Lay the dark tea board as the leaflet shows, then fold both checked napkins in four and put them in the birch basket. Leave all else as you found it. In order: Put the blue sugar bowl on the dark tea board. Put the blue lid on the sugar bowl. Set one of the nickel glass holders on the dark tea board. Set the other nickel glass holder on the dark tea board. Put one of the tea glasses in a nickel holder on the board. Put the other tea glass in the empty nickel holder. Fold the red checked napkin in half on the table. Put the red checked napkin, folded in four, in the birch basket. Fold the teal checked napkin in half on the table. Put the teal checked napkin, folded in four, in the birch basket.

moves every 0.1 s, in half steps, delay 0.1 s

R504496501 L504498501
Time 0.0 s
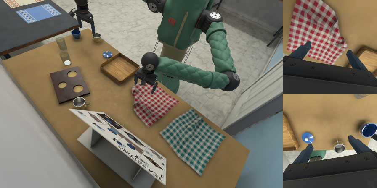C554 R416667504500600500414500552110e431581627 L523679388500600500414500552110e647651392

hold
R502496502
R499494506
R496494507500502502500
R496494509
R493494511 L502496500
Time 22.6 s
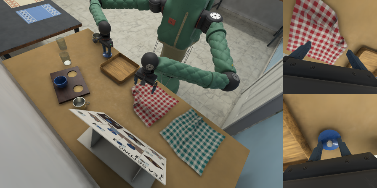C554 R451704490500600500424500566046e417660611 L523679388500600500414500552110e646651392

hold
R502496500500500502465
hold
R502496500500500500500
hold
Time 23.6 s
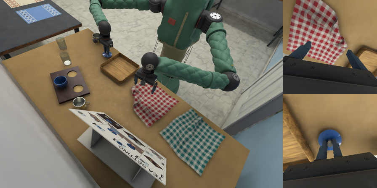C554 R451704490500600500424500566017e417660610 L523679388500600500414500552110e646651392

R465460447e493502441
R451460425
R445464418
R442468413
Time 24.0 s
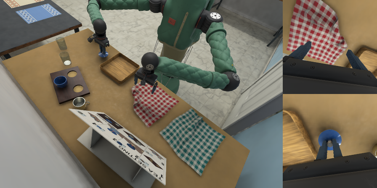C554 R444696479500600500424500566017e415660600 L523679388500600500414500552110e646651392

R441472415
R442472413
R442474413e505496407
R442474413
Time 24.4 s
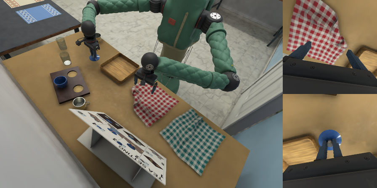C554 R431691460501600501424500566017e415662583 L523679388500600500414500552110e646651392

R441474415
R441474415
R441474415
R441474415
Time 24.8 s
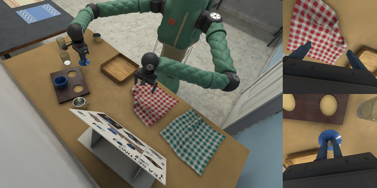C554 R417686441501600501424500566017e417659564 L523679388500600500414500552110e646651392

R440474413e526476393
R442476413
R442478413
R440488413
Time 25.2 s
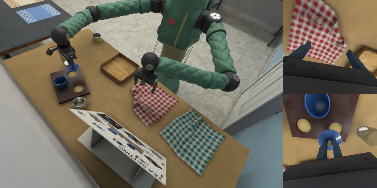C554 R404681422501600501424500566017e422654545 L523679387500600500414500552110e646650392

R443500417
R455512435
R476520462
R489520485
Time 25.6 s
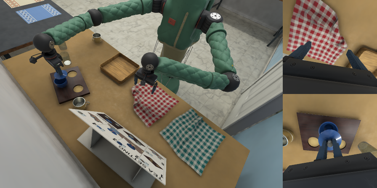C554 R391682404501600501425500566017e431649522 L523679387500600500414500552110e646650392

R497508497
hold
hold
R504498501
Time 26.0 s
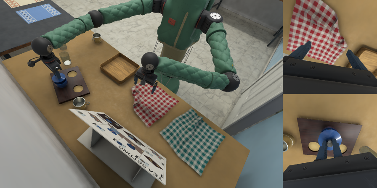C554 R390684403500600500424500566017e432650522 L523679388500600500414500552110e646650392

hold
hold
hold
R504496501
hold
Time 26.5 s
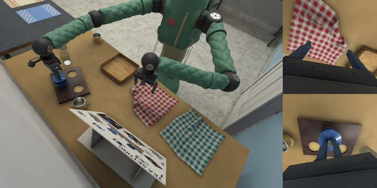C554 R390685403500600500424500566017e432650522 L523679388500600500414500552110e646650392

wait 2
R503504503
R505512503e512504482
R504516501
R502514500
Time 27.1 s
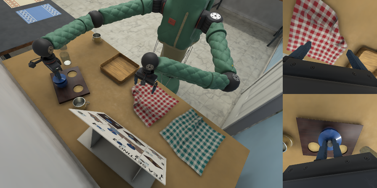C554 R390687403500600500424500566017e431650522 L523679388500600500414500552110e646650392

R504512501
R503508503
R503502503
hold
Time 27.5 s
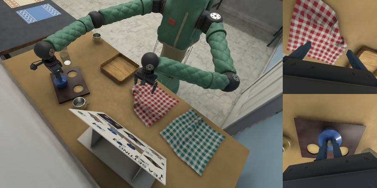C554 R390690403500600500424500566017e431652522 L523679388500600500414500552110e646650392

hold
R503496503500500500500
hold
hold
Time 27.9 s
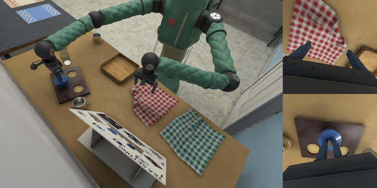C554 R390690403500600500424500566017e431652523 L523679388500600500414500552110e646650392

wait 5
R503496503500500500540
R503496503500500500540
R504496501500500500540
R504494501500500500540
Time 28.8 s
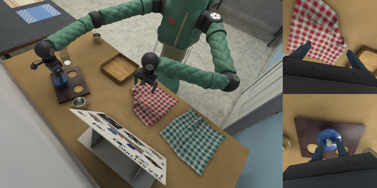C554 R390690403500600500424500566047e431652523 L523679388500600500414500552110e646650392

R504494501500500500530
hold
hold
R503488503
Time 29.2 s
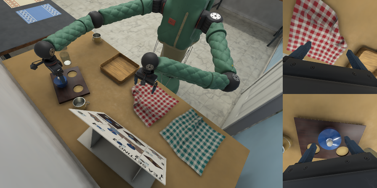C554 R391690403500600500424500566087e431652523 L523679388500600500414500552110e646650392

R503474505
R508460526500498500500
R519454562500494500500
R525464590500494500500
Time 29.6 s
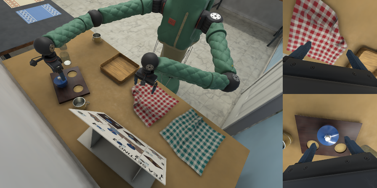C554 R391684407500600500424500565087e430651525 L523679387500600500414500552110e646650392

R528476605500496500500e463516592
R531492609
R532500612502496498500
R532504606
